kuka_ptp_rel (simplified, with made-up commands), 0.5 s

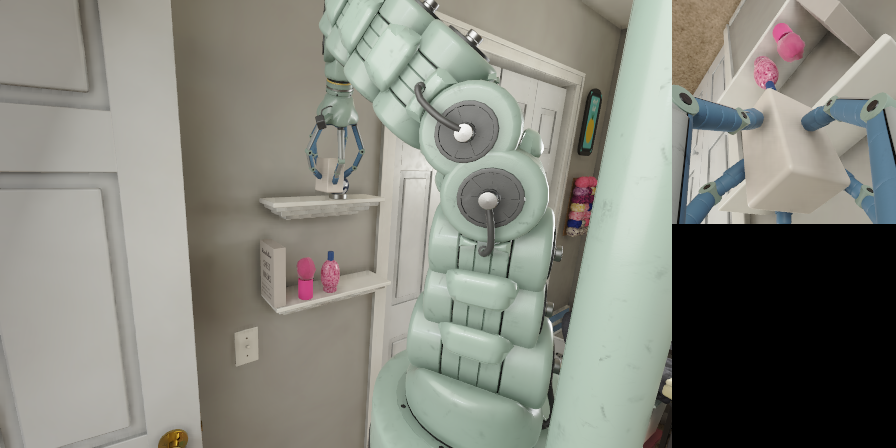R joints 108 -2 -24 13 62 31 -11, 308 -423 373, 17 -45 -88, 41 -78 48, 61, tips 0 -38 191, 32 -10 190, 24 33 191, -19 26 190, -30 -10 190. Torso joints 396. Camera 123 352 401, 21 -96 -20, -98 -22 3

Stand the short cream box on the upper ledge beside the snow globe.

PTP_REL {A1 4.57, A2 3.93, A3 -1.52, A4 -5.92, A5 -3.27, A6 0.06, A7 14.14}
GRIP(46.1)
SET_index({index_x -1.1, index_y 0.0, index_z 0.0})
SET_middle({middle_x 0.0, middle_y -0.1, middle_z 0.9})
SET_little({little_x -0.1, little_y -1.0, little_z 0.0})
